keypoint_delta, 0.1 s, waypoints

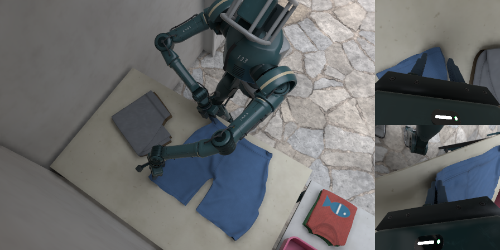R 89 1461 623, 38 87 -31, 73 -49 -48, 3. L -225 1440 346, -23 96 -16, -30 9 95, 50. Base. Camera 1498, -4 92 38, 100 4 0

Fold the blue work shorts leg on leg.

R501500500501498498495502502 L506506492505499521479502515
